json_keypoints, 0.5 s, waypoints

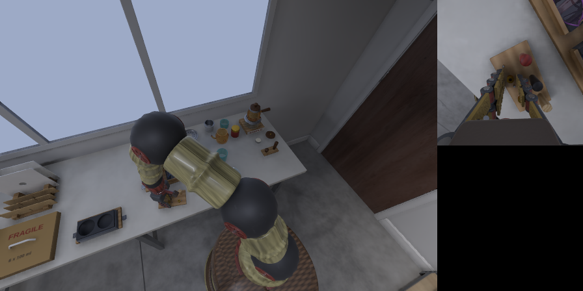R 449 280 873, -1 0 -100, 79 -61 0, 25. Base. Camera 46 166 1807, 55 -25 -80, -41 -91 1
{"arm": {"points": [449.9, 279.6, 993.0, 431.6, 293.2, 873.1, 466.9, 265.9, 872.9]}, "base": [0.0, 0.0, 0.000]}

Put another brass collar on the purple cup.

{"arm": {"points": [450.4, 279.7, 991.5, 438.4, 288.3, 871.5, 461.1, 270.8, 871.5]}}
